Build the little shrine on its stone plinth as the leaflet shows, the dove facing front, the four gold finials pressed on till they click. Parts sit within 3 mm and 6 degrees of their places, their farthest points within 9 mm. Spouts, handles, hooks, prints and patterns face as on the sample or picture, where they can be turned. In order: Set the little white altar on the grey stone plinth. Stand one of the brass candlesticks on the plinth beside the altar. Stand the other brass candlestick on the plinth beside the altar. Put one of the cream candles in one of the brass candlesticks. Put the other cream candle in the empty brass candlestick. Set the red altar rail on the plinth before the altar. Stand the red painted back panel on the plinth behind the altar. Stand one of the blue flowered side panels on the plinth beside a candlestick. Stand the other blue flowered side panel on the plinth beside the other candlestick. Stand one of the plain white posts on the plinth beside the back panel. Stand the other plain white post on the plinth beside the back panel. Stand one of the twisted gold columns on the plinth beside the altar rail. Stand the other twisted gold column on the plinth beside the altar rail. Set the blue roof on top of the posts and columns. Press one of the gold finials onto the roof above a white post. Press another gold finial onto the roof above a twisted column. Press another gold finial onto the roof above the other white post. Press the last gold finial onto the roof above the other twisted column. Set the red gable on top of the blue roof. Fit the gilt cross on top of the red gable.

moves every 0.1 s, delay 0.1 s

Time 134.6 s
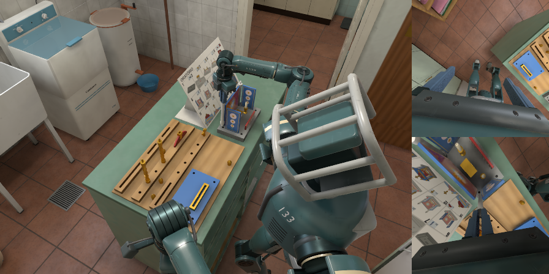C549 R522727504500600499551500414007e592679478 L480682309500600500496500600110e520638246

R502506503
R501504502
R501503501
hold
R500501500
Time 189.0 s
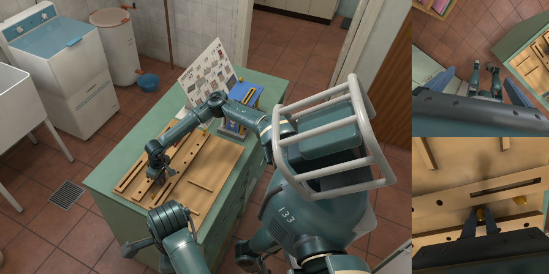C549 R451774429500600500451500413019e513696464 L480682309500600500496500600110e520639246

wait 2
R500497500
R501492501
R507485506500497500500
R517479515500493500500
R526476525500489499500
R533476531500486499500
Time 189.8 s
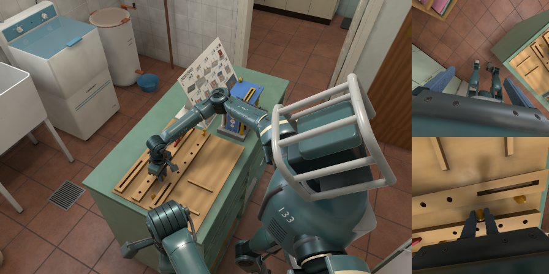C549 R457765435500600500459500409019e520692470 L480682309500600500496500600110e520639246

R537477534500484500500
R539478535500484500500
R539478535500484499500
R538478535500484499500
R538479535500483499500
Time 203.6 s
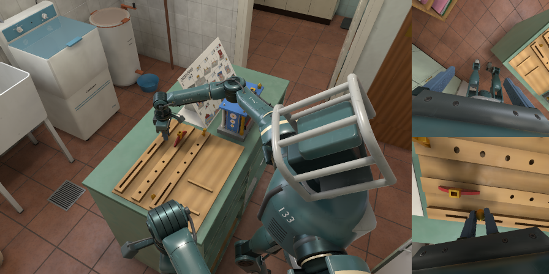C549 R458753479500600499495499400019e531687477 L480682309500600500496500600110e520639246

R518484514500480500500
R522483515500480500500
R527482516500481499500
R532481517500481499500
R538481517500481500500
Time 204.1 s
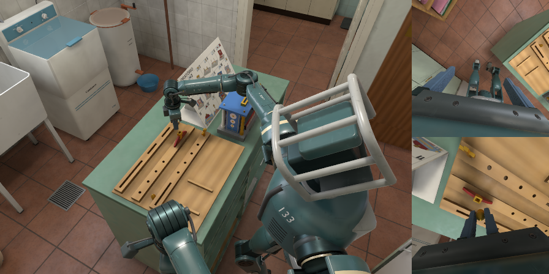C549 R470744486500600500528500404019e544684481 L480682309500600500496500600110e520639246

R543480518500480500500
R546479518500480499500
R547479518500481499500
R547479518499481500500e545494501
R547479518499480500500e543498498
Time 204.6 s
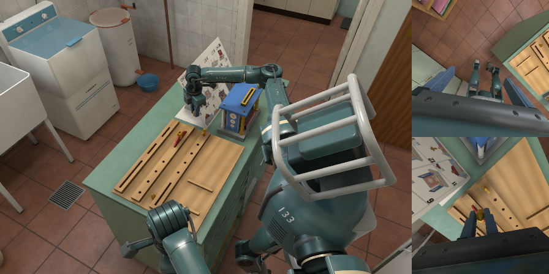C549 R497732496499600500563500422019e569679483 L480682309500600500496500600110e520638246

R546480518500480499500
R544481517500481499500
R539485515500484499500
R533490513500487500500
R524496510500489500500
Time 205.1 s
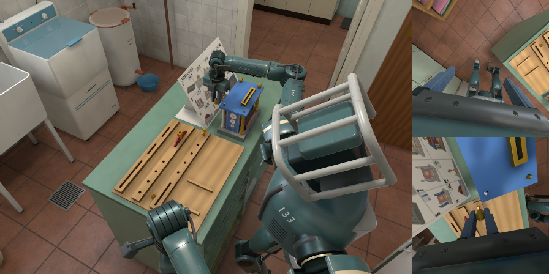C549 R517724502499600500582500443019e587678480 L480682309500600500496500600110e520638246

R518500507500492499500
R511503505500495499500e509502497
R507505503500497500500e506504498
R504505502
R502505501
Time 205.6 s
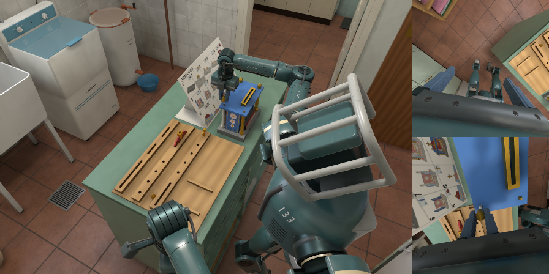C549 R523726505500600499587500451019e592678478 L480682309500600500496500600110e520639246

hold
R500502500
hold
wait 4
R500501500
R500503500
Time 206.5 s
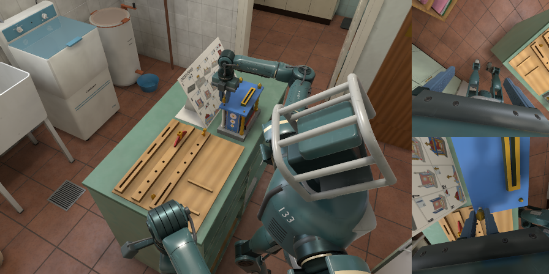C549 R523727505500600500587500450019e592678478 L480682309500600500496500600110e520638246

R500505501
R500506501
R500506500
R500505500
R500505500
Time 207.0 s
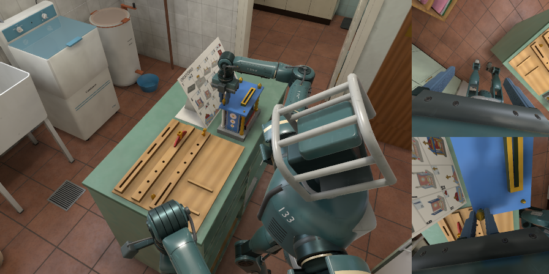C549 R523730505500600500587500450019e592678478 L480682309500600500496500600110e520638246

R501506500
R501506500
R500506500
R500506500
R500508500
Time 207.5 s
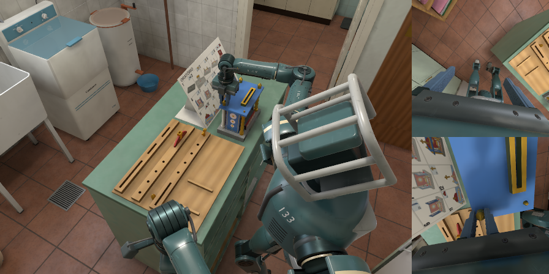C549 R523731505499600500587501450019e593678478 L480682309500600500496500600110e520638246

R500511500
R500512500
R501512500
R501511500
hold
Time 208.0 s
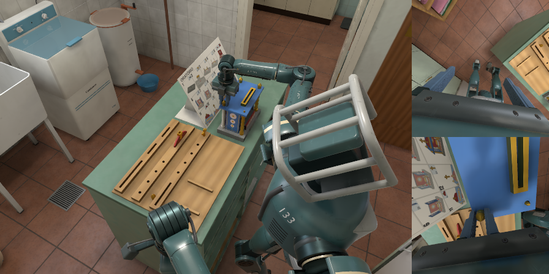C549 R523733505499600500587501450019e593678478 L480682309500600500496500600110e520638246

hold
hold
R500504500
R501500500
R500499500
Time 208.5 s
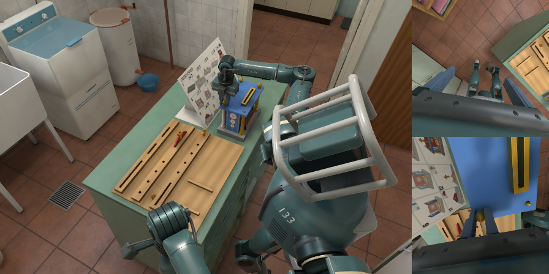C549 R523733505499600500587501450019e593678478 L480682309500600500496500600110e520639246

hold
R500499500
hold
R500499500500500500513
hold
hold
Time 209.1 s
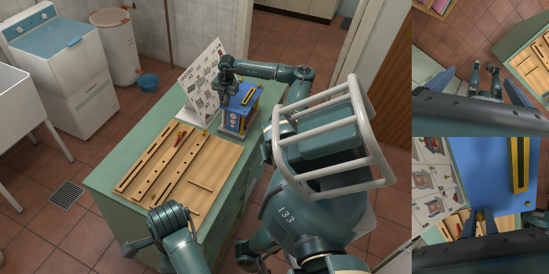C549 R523732505499600500587501450026e593678478 L480682309500600500496500600110e520638247

hold
R500499500
R500493500
R500486500e498503501
R499478499
